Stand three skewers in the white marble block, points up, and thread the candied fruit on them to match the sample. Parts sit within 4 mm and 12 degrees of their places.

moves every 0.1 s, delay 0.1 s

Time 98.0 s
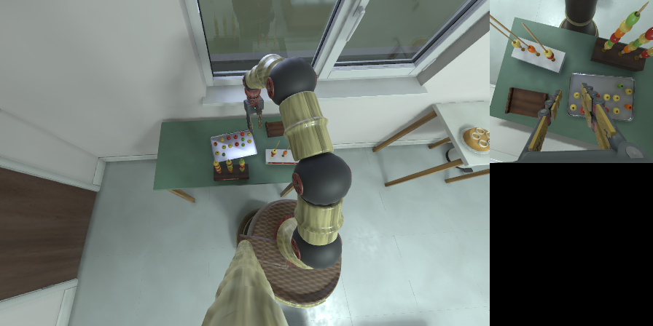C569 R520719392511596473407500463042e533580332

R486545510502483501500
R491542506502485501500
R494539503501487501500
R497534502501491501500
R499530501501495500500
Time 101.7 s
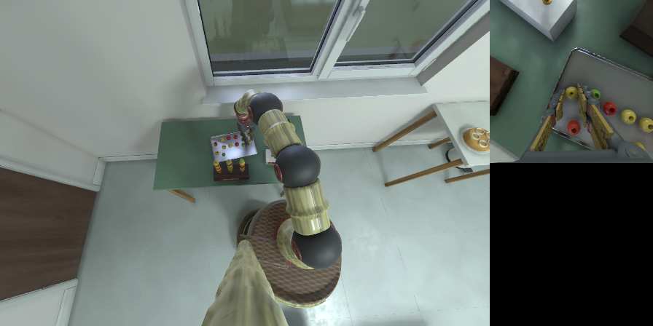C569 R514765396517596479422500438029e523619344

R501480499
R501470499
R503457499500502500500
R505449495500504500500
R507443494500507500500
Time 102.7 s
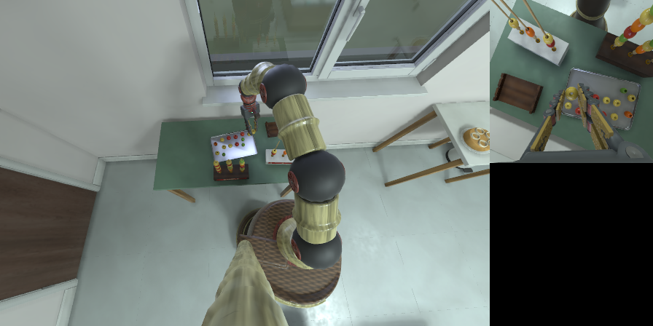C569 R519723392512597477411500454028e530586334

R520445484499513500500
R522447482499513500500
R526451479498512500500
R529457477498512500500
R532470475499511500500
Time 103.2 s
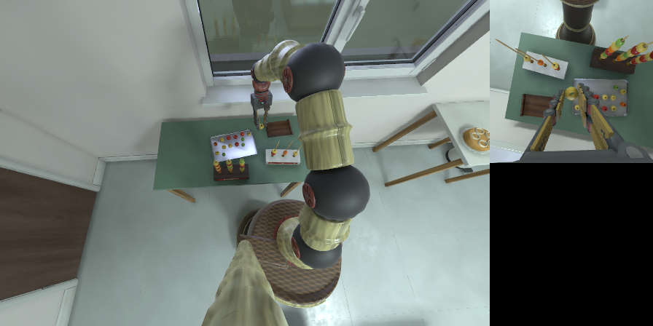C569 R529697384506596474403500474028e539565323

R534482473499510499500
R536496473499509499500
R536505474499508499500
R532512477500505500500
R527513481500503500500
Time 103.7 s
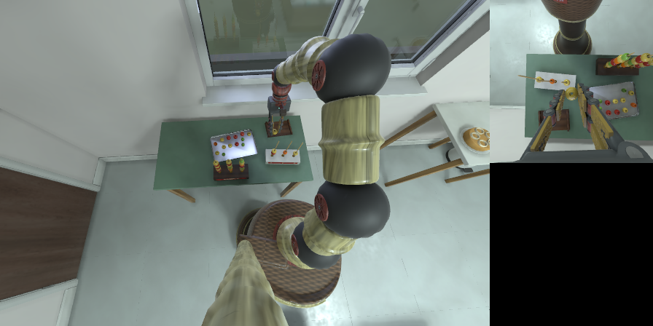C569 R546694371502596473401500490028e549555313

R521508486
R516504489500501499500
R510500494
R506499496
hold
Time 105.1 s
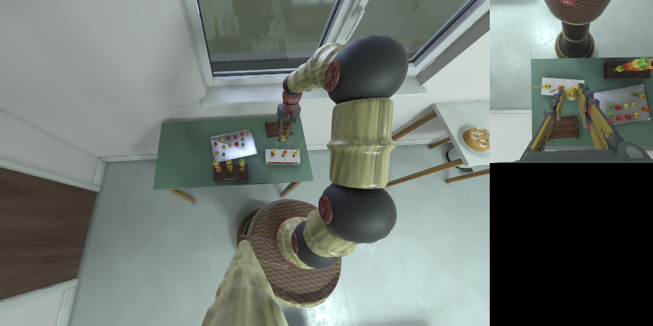C569 R555698366502596473400500492028e554555312

R532504501
R531507501
R522512500
R512515500
R504518499
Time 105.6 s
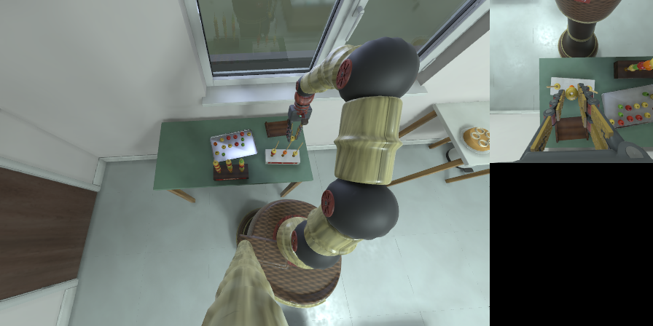C569 R568701367501596473400499492028e560557314

R501521499
R499531498
R498539498
R497546498
R497546499
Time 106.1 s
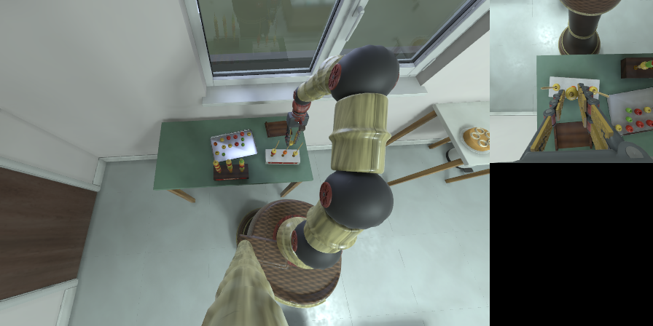C569 R569716367502596472400500492028e561566322

R498542499
R499534499
R500525498
R500517498501500500512
R501508498
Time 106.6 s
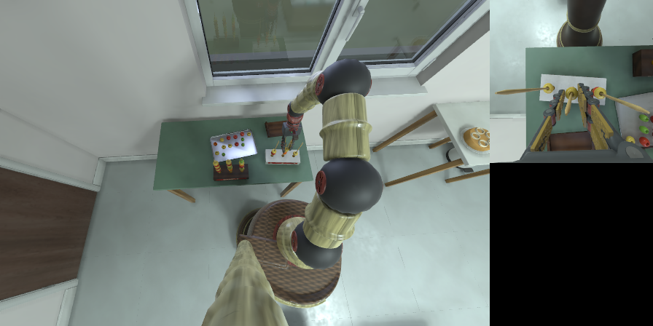C569 R568736366502596472400500492028e561579330

R501503499
hold
hold
hold
hold
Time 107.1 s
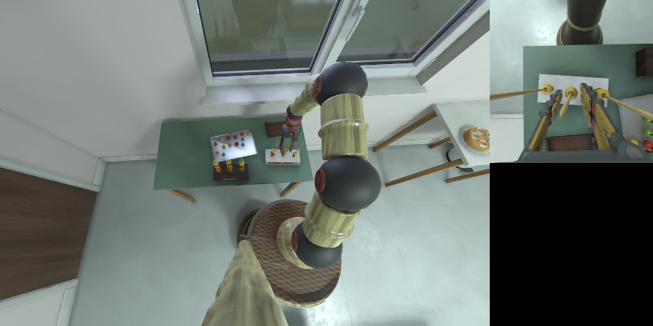C569 R568739366502596473400500492041e561581331

hold
hold
R501495499
R501491499
R501480499
R500470499
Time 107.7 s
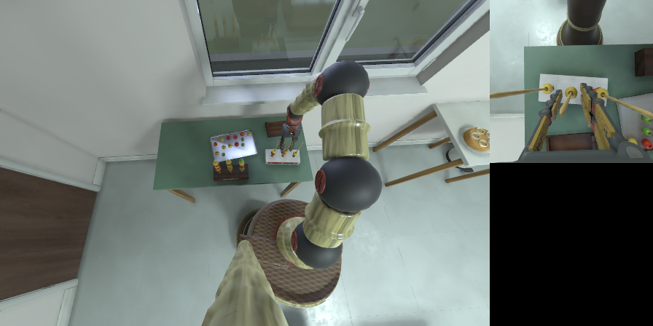C569 R568737366502596473400500492041e561580331

R500456499
R500448498
R501444499
R501446499
R501453499
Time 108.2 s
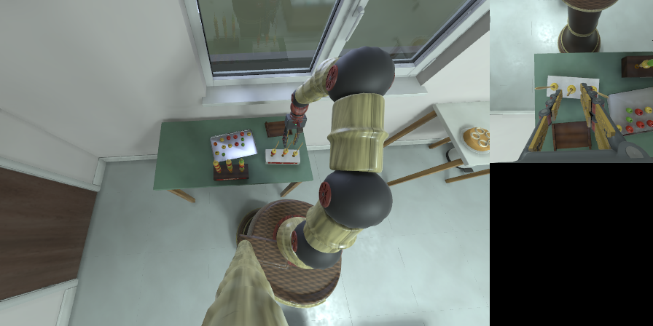C569 R568713367503597474400500492041e561566321

R498461500499500500496
R491470504498501500500
R482478508
R470487515499502501500
R460496519500503501500
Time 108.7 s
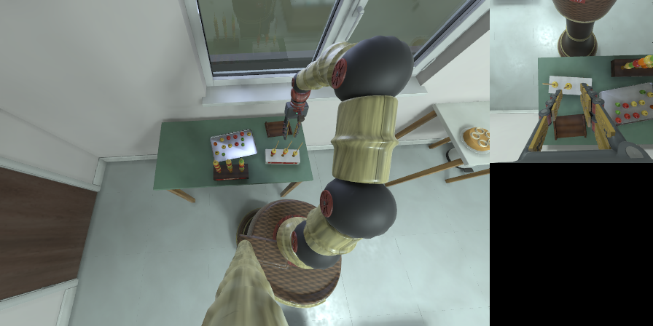C569 R562698370502596472400500493040e558557314

R454506522500505501500
R452513523500506500500
R453521523501507501500
R454526522501507501500
R457530520501507501500
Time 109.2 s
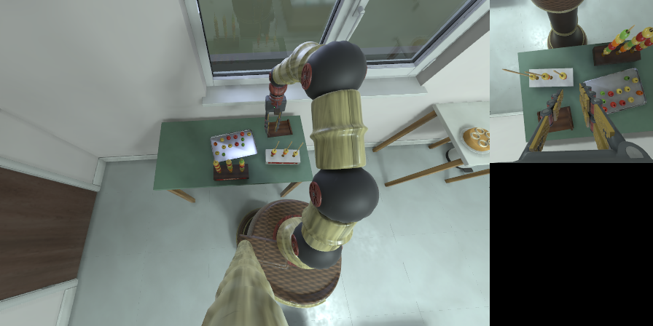C569 R540704382500596472400501502037e548564322

R458533520501507501500
R460536519501507501500
R462539518501506501500
R465541517501506501500
R466543516501507501500
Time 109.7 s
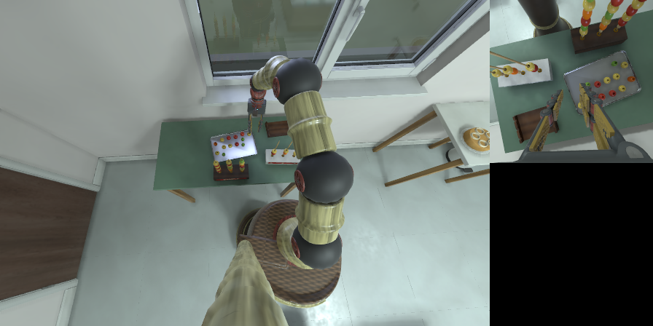C569 R519722392497596472401501513037e537582334

R470543514501506501500
R474543512502505501500
R480539509502504501500
R486533507
R493525504
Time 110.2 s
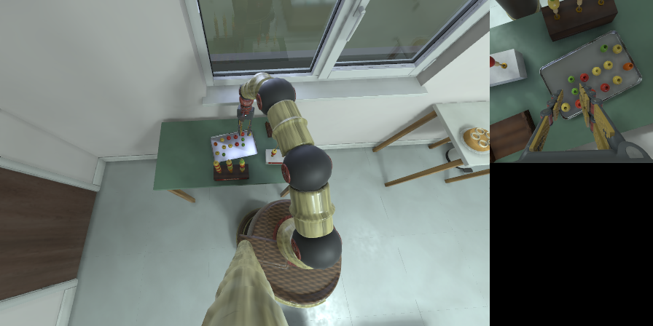C569 R505744399495596472402501522037e529603342

R498518501
R500509499
R501503499
R501500499
hold
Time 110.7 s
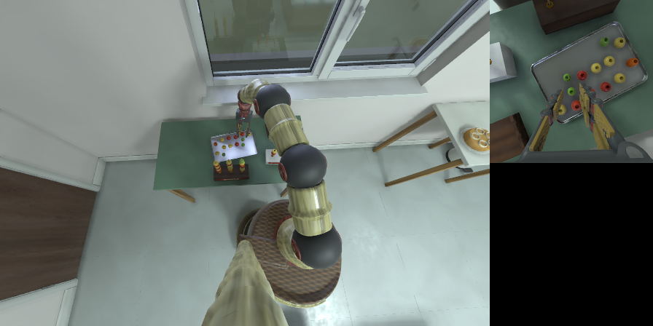C569 R504751400494596473402500522037e528611344

hold
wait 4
R501500499
R501504499
R501511499
R501518499
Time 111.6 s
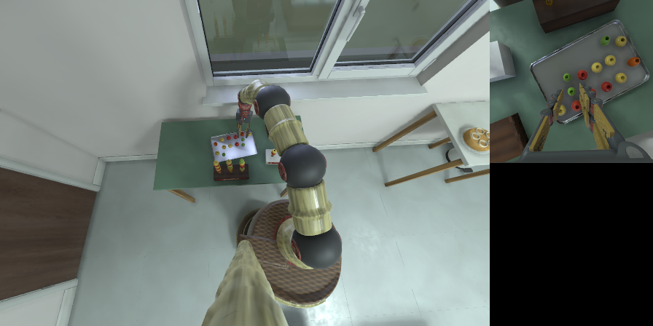C569 R504753400494596473403500522037e528612345

R501522498500501501500
R501522498
R501517499
R501511499501500500482
R501505499
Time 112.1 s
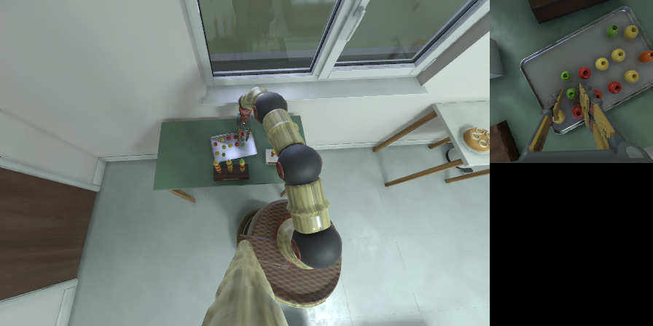C569 R504763400493596473403500523037e528621346

hold
R500499499
hold
hold
hold
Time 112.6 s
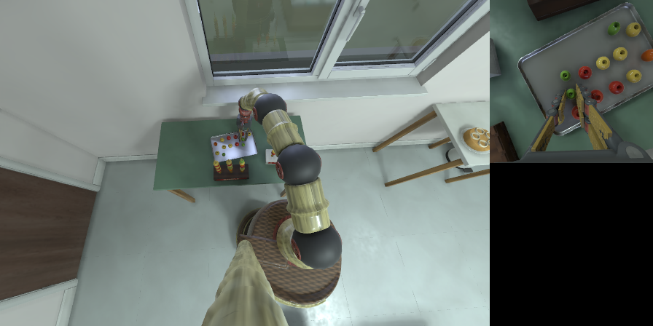C569 R504765400493596473403500523021e527622347

R501499499500500500497
hold
hold
R501496498
R501491498
R501481499
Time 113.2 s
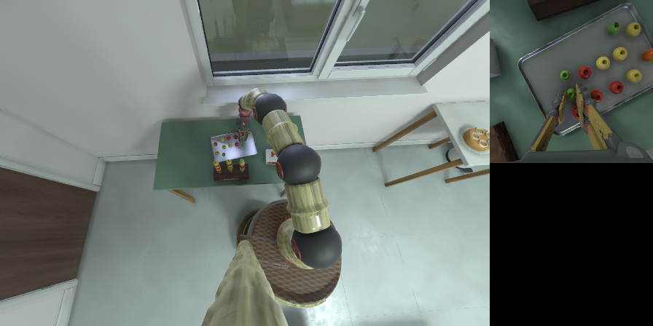C569 R504764400493596473403500523021e527622347

R503471498
R508460495
R515453491500499500500
R521449489
R526449487499498500500
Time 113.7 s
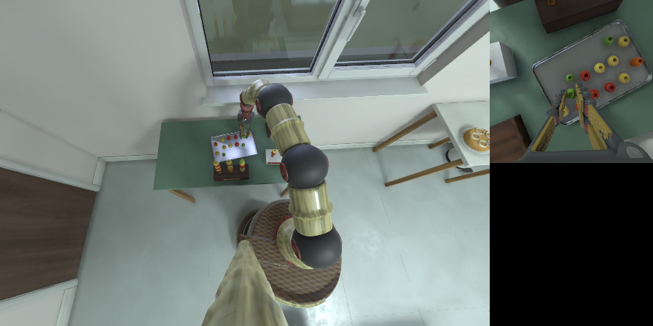C569 R507750398493596474403499523021e530608343

R529451485
R531452484499498500500
R533454482499498499500
R536456481499498499500
R538458480499498499500
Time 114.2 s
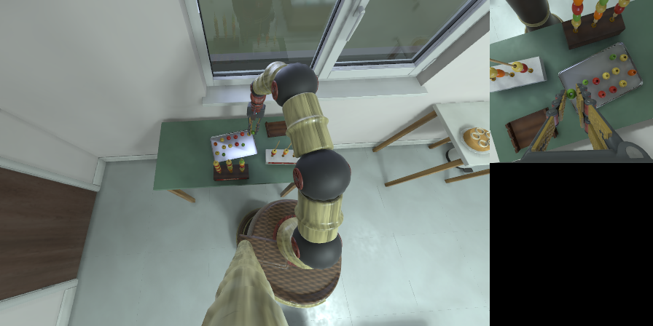C569 R521726391494596474402499520021e538584335

R540460480499498500500
R542463478499498500500
R544466477499498499500
R546470476499497499500
R547474476
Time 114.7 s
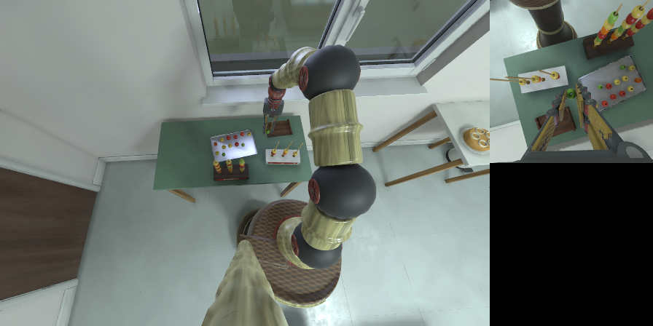C569 R540707381494596474401499517021e549566324

R547479476498498499500
R546484477
R541490480499499499500
R534494484
R525497488
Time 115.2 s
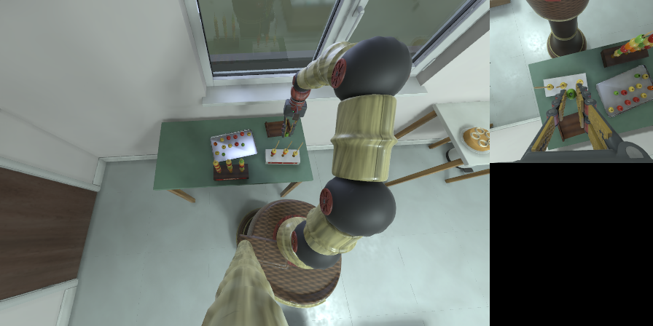C569 R562698370495596473401499514021e559557314

R517497491
R510498494
R506499496
R503499498500499500500
hold
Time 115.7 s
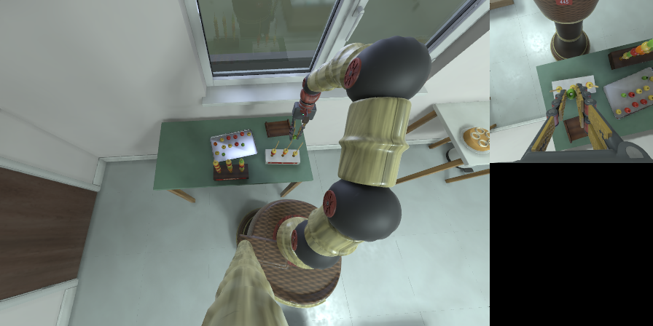C569 R570698367496596473401500514021e563556312

hold
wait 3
R504498498
R508499497
R518500496
R526502494
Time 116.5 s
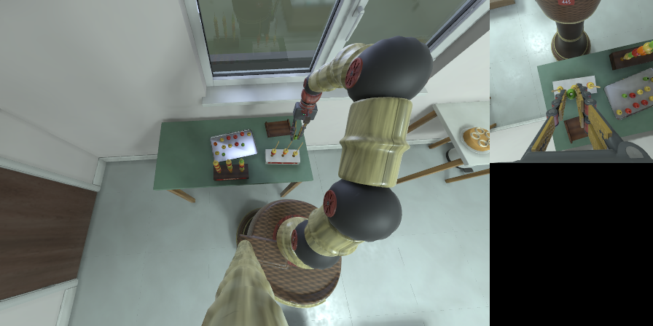C569 R571698366496596473401500513021e564556312

R530505493
R527509493
R518513496
R508516498
R502520499
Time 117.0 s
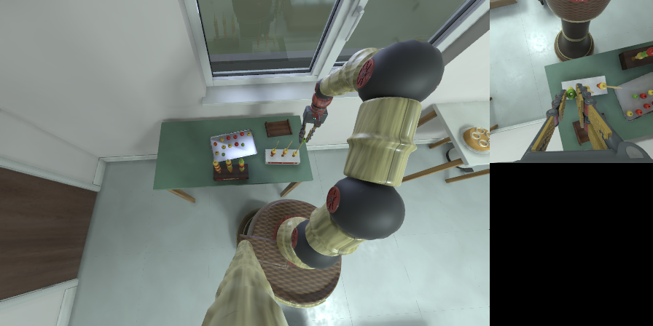C569 R583702364495596473401499513021e569558313

R500525499
R501534501
R503542502
R504548503
R504548504
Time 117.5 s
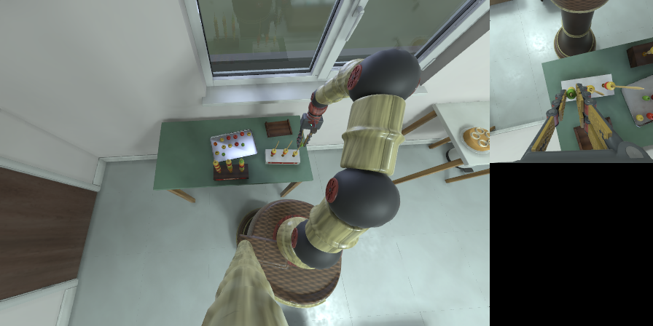C569 R584718365496596472401500513021e572568321

R502543502
R501535501
R501524499
R501516498501500500522
R501509499
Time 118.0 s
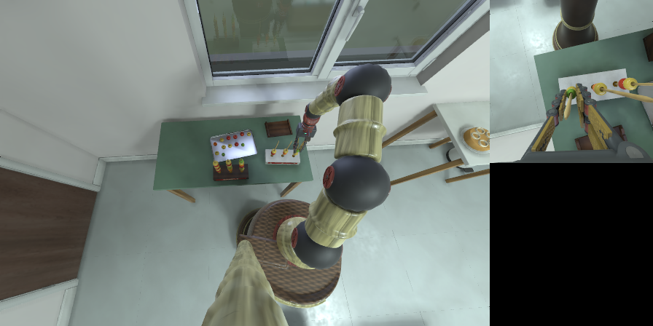C569 R585738365496596472401500513021e574583330

hold
R500500499
hold
hold
hold
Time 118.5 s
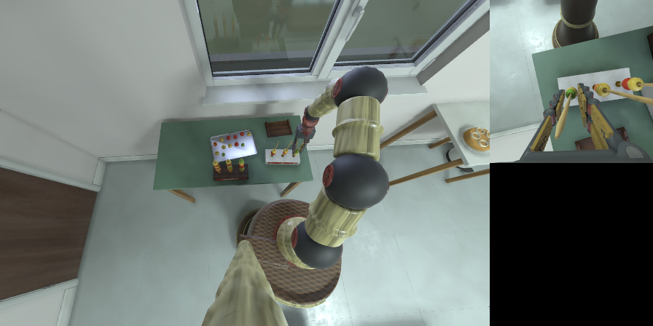C569 R585741366496596473401500513033e575585331

hold
hold
R501495499
R501490499
R501479499
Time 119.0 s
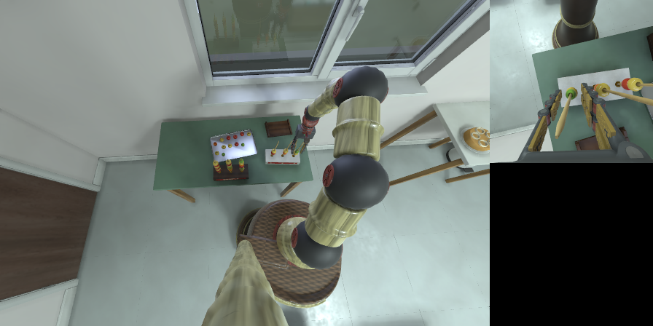C569 R585740366496596473401500513043e575584331

R500468499
R500455499
R500447499
R501443499
R501444499499500500500
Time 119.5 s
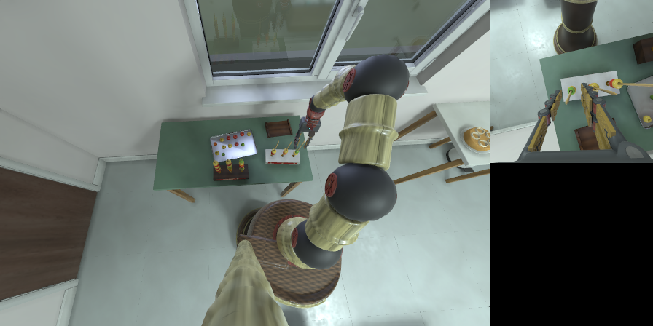C569 R585721366496596474401500513043e573572324

R501452499
R500460501
R495471504
R490479510499501500500
R480488519500503500500
